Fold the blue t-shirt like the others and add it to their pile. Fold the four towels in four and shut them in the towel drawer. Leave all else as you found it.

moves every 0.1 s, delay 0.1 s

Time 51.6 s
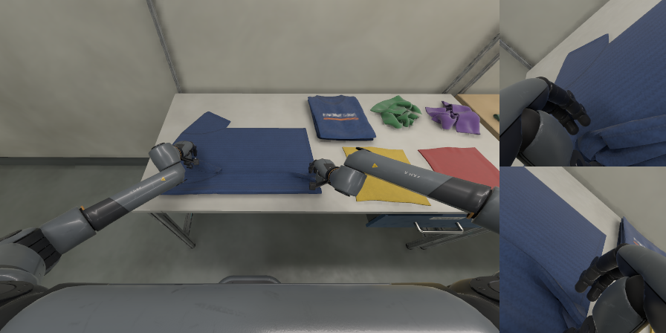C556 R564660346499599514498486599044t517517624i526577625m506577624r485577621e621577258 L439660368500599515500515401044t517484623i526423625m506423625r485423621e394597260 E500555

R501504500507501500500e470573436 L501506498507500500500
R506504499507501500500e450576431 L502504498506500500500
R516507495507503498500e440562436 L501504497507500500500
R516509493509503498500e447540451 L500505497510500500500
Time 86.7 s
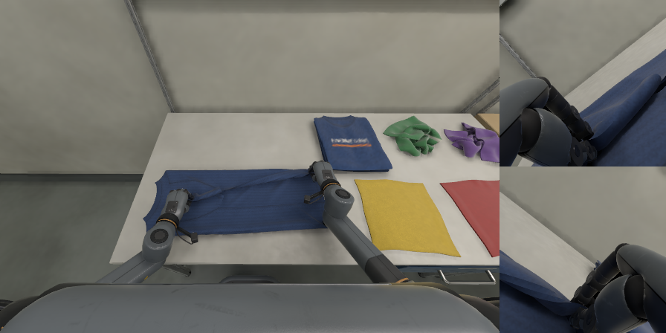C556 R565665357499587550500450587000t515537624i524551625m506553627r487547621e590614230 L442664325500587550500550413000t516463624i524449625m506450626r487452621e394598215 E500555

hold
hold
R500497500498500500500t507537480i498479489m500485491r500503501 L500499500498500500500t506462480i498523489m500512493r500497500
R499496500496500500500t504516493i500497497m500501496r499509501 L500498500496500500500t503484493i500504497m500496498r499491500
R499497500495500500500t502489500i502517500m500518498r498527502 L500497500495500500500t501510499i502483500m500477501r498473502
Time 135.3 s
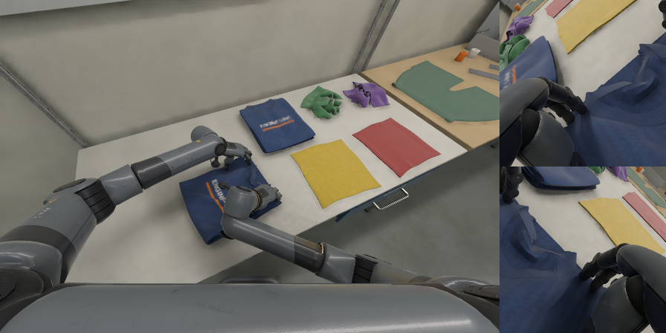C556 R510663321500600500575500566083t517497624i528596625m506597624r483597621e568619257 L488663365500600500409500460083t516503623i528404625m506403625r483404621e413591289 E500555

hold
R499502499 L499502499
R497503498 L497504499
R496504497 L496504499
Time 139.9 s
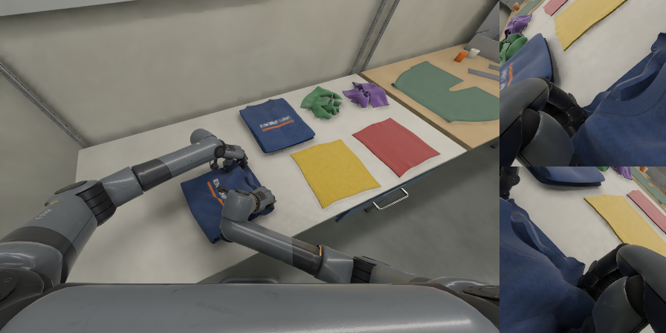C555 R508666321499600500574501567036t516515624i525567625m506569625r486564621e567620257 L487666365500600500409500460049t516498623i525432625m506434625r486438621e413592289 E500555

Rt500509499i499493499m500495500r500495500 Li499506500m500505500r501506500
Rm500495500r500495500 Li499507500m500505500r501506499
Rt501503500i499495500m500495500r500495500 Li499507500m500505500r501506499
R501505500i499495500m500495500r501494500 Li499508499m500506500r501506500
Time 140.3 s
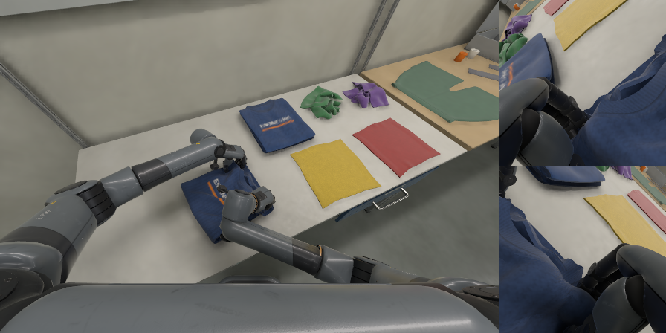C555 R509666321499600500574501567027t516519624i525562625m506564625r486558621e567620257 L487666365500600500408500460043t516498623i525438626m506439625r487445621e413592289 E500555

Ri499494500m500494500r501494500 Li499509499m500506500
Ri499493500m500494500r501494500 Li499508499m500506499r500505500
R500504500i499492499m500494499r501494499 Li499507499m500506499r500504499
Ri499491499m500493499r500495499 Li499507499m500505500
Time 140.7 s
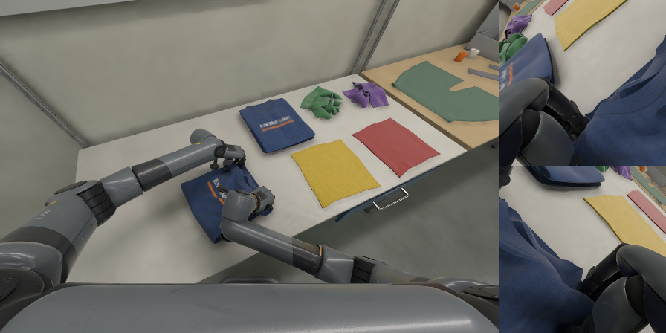C555 R509666321499600500574500567024t517518624i524557626m506560625r487551622e567620257 L487666365500600500409500460036t516498623i524445625m506446624r487451621e413592289 E500555

Ri499491498m500493499 Li499506499m500505500
Rm500494499 Li499506499m500505500r500501500
Ri500496499m500494499 Lt501487500m500502499
Rm500494499r500499500 Lt502469497i499514494m500507496
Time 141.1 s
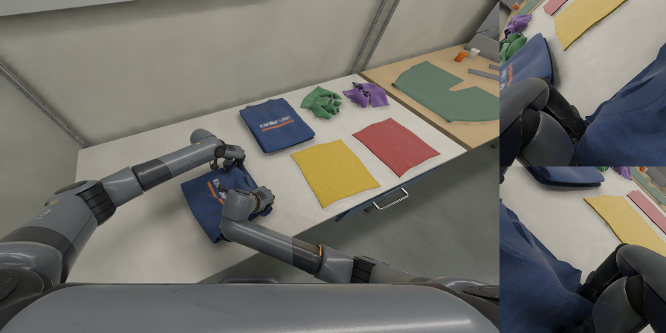C555 R509666321499600500574500567020t517517624i524552625m506555625r487548621e566620257 L487666365500600500409500460030t516497623i524451625m506451625r487452621e413592289 E500555

Rt500513498i500495498m500497498 Lt504452490i498522489m500512494
Rt502530493i499485494m500493496 Lt505450486i498522488m500513494
Rt504544485i498477489m500489494 Lt505455485
R501504500t505546481i498474487m500488494 Lt505455485
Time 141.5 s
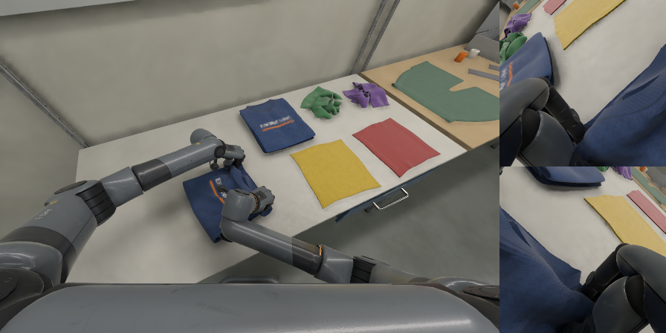C555 R508666321499600500574501567011t517524623i524551625m506552624r487549622e567620257 L487666365499600500409499459010t516483623i523458622m506456623r487452621e413592289 E500555

Rt505544481i498474486m500488494 Lt505455484
R502505500t506544480i498473485m500487493r501492496 Lt505455483
Rt506545480i498474486m500486493 Lt505455483
Rm500485493
L501504501
hold
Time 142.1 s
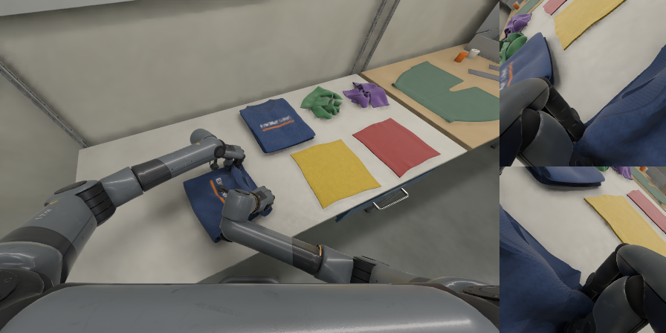C555 R509666321499600500574501567009t517525624i524550625m506551625r487548621e567620257 L487666365500600500409500459009t516481623i523456623m506455623r487452621e413592289 E500555

Rt506546479 L501505501
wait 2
R501504500
Rm500485492 L500505500
R501505500500500499500
L500504500
hold
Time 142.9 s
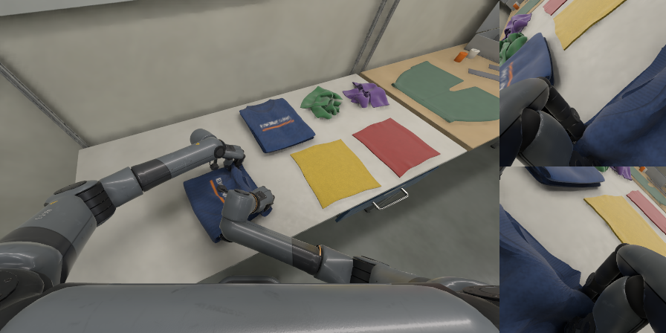C555 R508666321499600501574500567009t517525624i524550625m506551625r487548621e567620257 L487666364500600500409500459009t516481623i523456623m506455624r487452621e413592288 E500555

L500505501
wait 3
R501502500 L500502501
R501499500 L500499500
R501495500 L500496500
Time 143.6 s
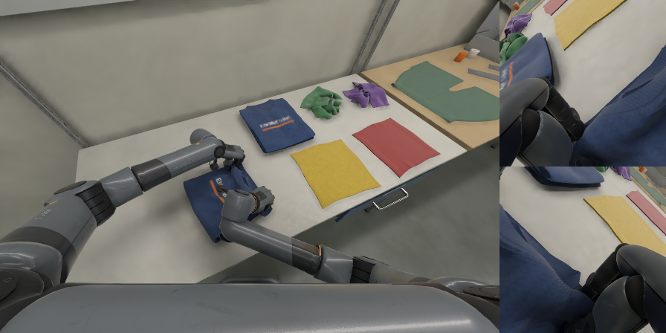C555 R508666321499600500574500567009t517525624i524550625m506551625r487548621e566620256 L487666364500600500409500459009t516481623i523455623m506455624r487452621e412592288 E500555

R501491499 L499492500
R500488499500499499500 L499488500
R500486499t506546479 L499486500
R499485499500499500500 L500485501t505457483
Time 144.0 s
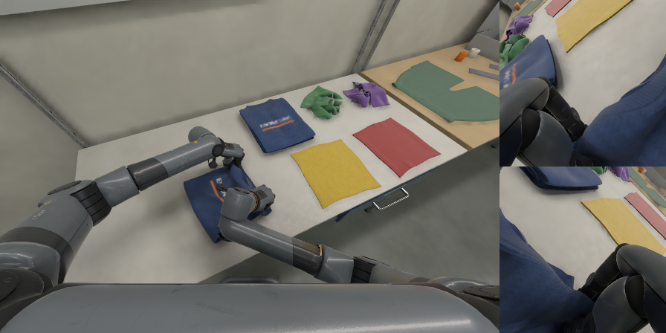C556 R509661320500600500574500568008t517525624i524550625m506551625r487548621e566620256 L486662364500600500409500459009t517480623i523455623m506455624r487452621e410591288 E500555

R500486499 L499485501
R500486499499499500500 L499486500
R500486499 L499486500
R499487499 L499487500
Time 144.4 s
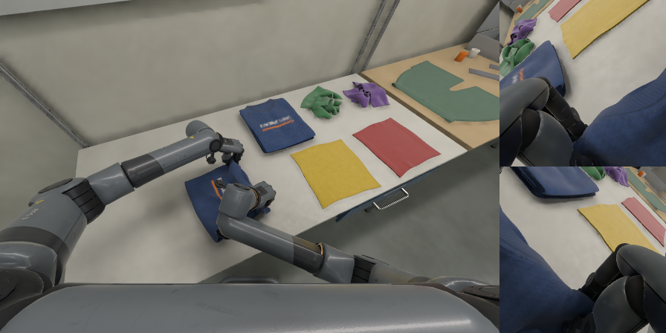C556 R508655320500600499573500569008t517525624i524550625m506551625r487548621e566620257 L486655364500600500409500460009t517480623i523455623m506454624r487452621e408589288 E500555

R500488499 L499488500
R500491500 L500491500
R500494500500499499500 L500494500
L500497500
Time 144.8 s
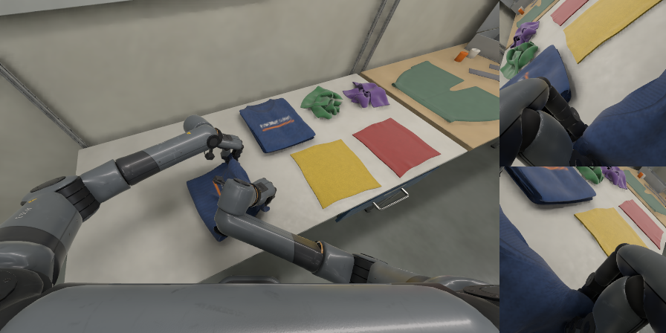C556 R508651320500600499573500569008t517525624i524550625m506551625r487548621e566619258 L486651364500600500409500459009t517480623i523455623m506454624r487452621e407587288 E500555

hold
hold
hold
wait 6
R501495501500499500500 L499496500500499499500
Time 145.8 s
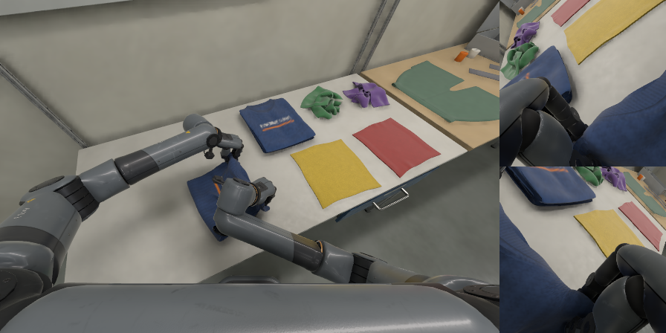C556 R508650320501600499572500569008t517525624i524550625m506551625r487548621e566619258 L486650364500600500409500459009t517479623i523455623m506454624r487452621e407587288 E500555

R502491502501497500500e501500500 L498491500500497499500
R503487503501495499500e501501499 L496487501500496499500
R504484504501494498500e501500499 L495484501501495499500
R505480506502494498500e502499501 L495480501501493498500
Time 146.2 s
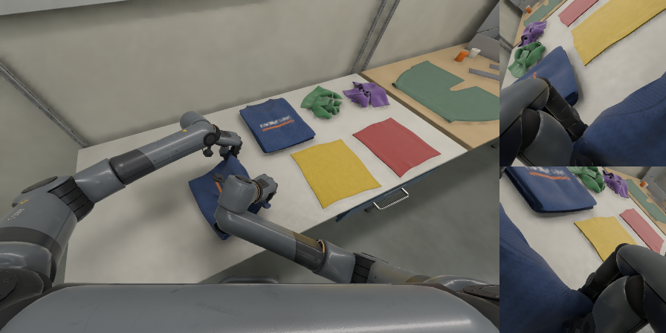C556 R509645321502600501568498574008t517525624i524550625m506551625r487548621e566619258 L484645364502600501411502454009t516479623i523455623m506454624r487452621e404586286 E500555

R505479507502493498500e504498503 L495478501501493498500
R506478508501492498500e505498505 L495478501501493498500
R506478508501492498500 L495478501502492498500
R506479508502492498500 L495480500501492498500
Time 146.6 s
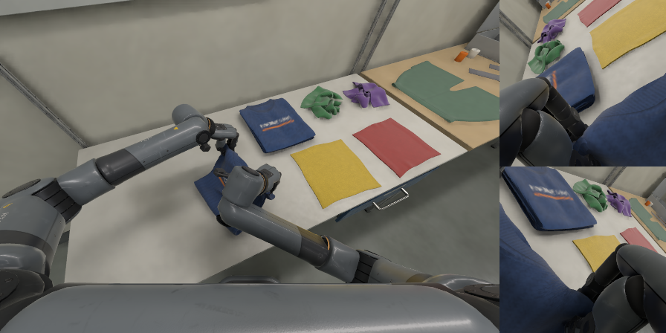C556 R512635325504600503559495581008t517526624i524550625m506551625r487548621e568618260 L482635365505600504417506444009t516479623i523455623m506454624r487452621e400584284 E500555

R506479508502492498500t505546479 L495479499501492498500
R506479509502491498500 L496479499502492499500
R507480509502491498500 L496479499502492499500
R507480509502491499500m500485492 L497480499501491499500
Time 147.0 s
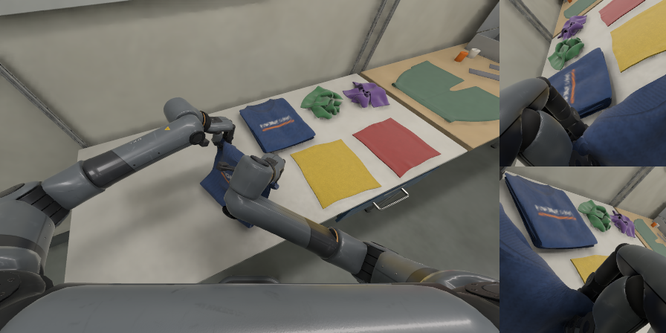C556 R514626329507600507548491587008t518526624i524551625m506551625r487547621e572616264 L480626365507600507425510434009t515479623i523455623m506454624r487452621e396583281 E500555

R507479510502491499500 L497481499501491499500
R507480510502491498500 L497480499502491498500
R507480510502491498500 L496480498502491498500
R507480510502491498500 L496480498502491499500
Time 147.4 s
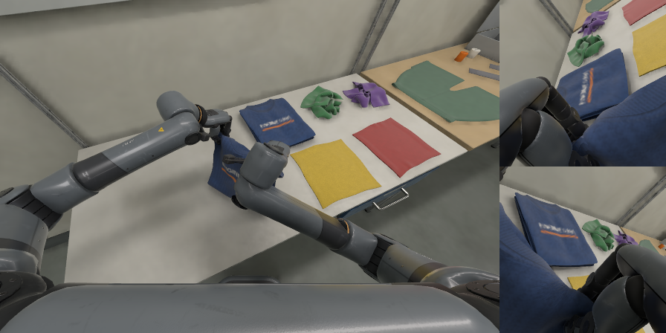C556 R517618334507599510535488593008t518526624i524551625m506550625r487547620e576613268 L478617364508599510436513425009t514479623i523455623m506453624r487452621e394583278 E500555

R507480511502491499500e512491510 L497481499502492499500
R507480511502491499500 L498480499502491499500
R507480512502490499500 L498480498501491499500
R507480512502490499500 L498480498501490499500
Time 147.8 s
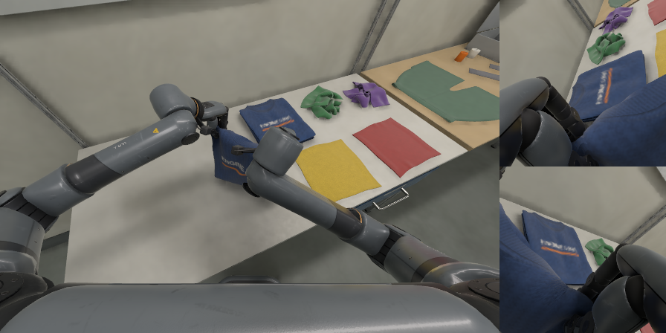C556 R520609339507599514521485596008t519526624i524551625m506550625r487547620e581610272 L477609364508599514447516417009t514479623i523455623m506453624r487452621e394583278 E500555

R506479512502490499500 L498480498502490499500
R506479512502489499500 L499480496502490499500
R507479513503489499500 L499480496502489500500
R507481514503489499500 L500480496502489500500e502497505
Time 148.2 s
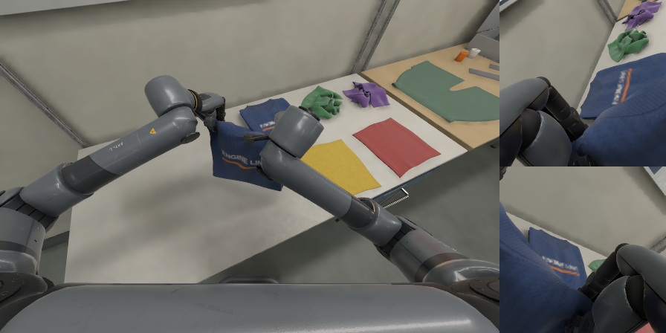C556 R523600345506598518505481598008t519526624i524551625m506550625r487546620e585606275 L476600363507598518461519410009t513479623i523455623m506453625r487451621e394583278 E500555

R506482514502489499500 L500482496502489500500e502497505
R505483513502490499500 L500484496502490500500
R505485513502490500500 L500485495502490499500
R505487512502489500500 L500487495502490500500
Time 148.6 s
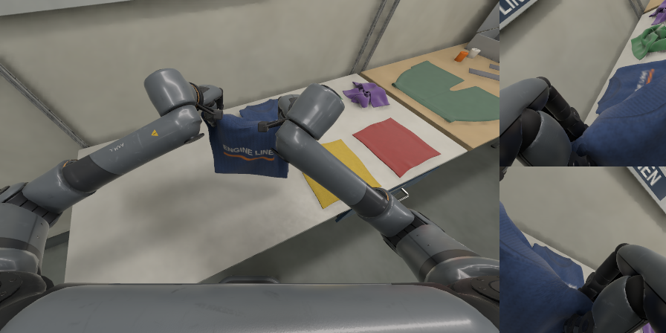C556 R525593351504598522490479597007t520526624i524551625m506550625r488546620e588603277 L476593361505598522476522405008t512479623i523455623m506453625r487451621e396583280 E500555

R504489512503489500500 L500488494502489500500
R504491511503490500500 L501490494502490500500
R503493510502492500500 L501493494502492500500
R502494508501493500500 L500495495501493501500
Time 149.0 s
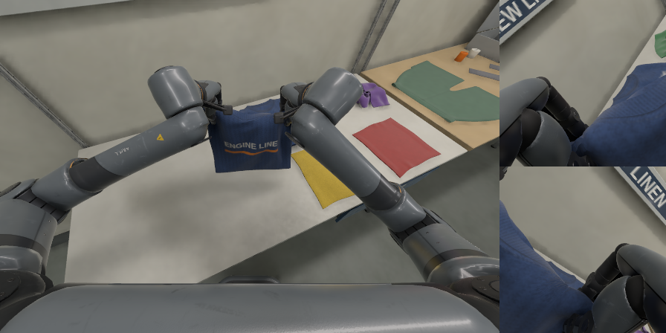C556 R526589356501597525475476594007t520527624i524551625m506550625r488546620e590601277 L476588358502597525490525404008t512479623i523455623m506453625r487451621e398583283 E500555

R501496505501495500500 L500497497500495500500
L500498499
L500499499500499500500
Lt509458484
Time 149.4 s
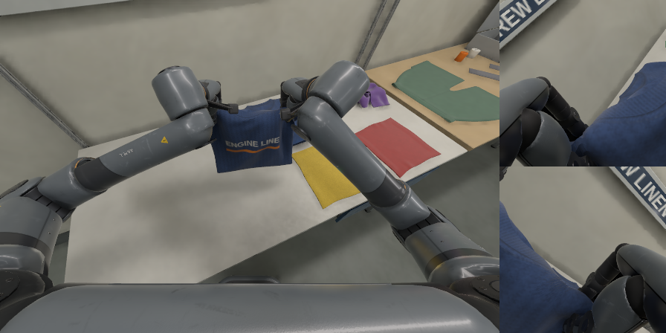C556 R526588357500597526471475592007t520527624i524551625m506549625r488546620e591600277 L476588358501597525495525403008t512479623i523455623m506453625r487451621e399583284 E500555

hold
hold
Lm500513492 B500500496
B500500489
B500500479
